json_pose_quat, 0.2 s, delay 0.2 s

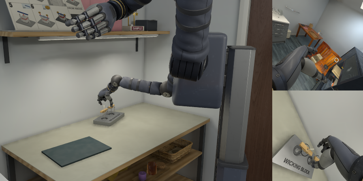R 617 -517 114, -2 -42 -91, 99 -14 5, 39, tips 15 9 124, 15 84 125, 7 43 74, -10 41 66, -22 40 59. L 365 414 614, 77 50 -39, 55 -83 3, 96, tips 15 12 123, 21 -106 124, 4 -106 125, -13 -107 122, -28 -104 102. Base. Camera 23 1093 609, 23 -95 -23, -97 -24 1
{"right": {"position": [0.617, -0.517, 0.114], "rotation": [0.159, 0.741, 0.636, -0.148], "gripper": 0.039, "thumb": [0.015, 0.009, 0.124], "index": [0.015, 0.084, 0.125], "middle": [0.007, 0.043, 0.074], "ring": [-0.010, 0.041, 0.066], "little": [-0.022, 0.040, 0.059]}, "left": {"position": [0.365, 0.414, 0.614], "rotation": [0.148, -0.796, -0.247, -0.533], "gripper": 0.096, "thumb": [0.015, 0.012, 0.123], "index": [0.021, -0.106, 0.124], "middle": [0.004, -0.106, 0.125], "ring": [-0.013, -0.107, 0.122], "little": [-0.028, -0.104, 0.102]}, "base": [0.000, 0.000, 0.000]}

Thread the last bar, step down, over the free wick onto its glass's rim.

{"right": {"position": [0.585, -0.518, 0.182], "middle": [0.007, 0.044, 0.074], "little": [-0.021, 0.039, 0.060]}}
